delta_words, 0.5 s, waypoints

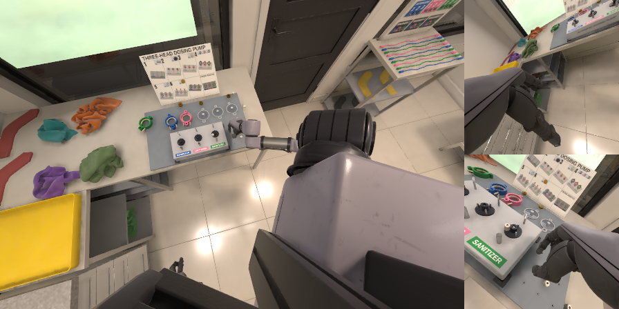R 3 830 407, -16 98 -12, -42 4 90, 13, tips 15 27 124, 22 66 126, 5 43 74, -11 40 66, -27 37 59. L -164 710 -249, 0 100 0, 78 0 -63, 96, tips 15 12 123, 26 -105 124, 5 -106 125, -16 -106 122, -40 -102 103. Base. Camera 1732, 0 95 31, 100 0 0

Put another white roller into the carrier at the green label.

R right 123 down 50 near 14 tipaway 7 tipright 9 close 1t500500500i500500500m500500500r500500500l500500500 L right 0 B500500500
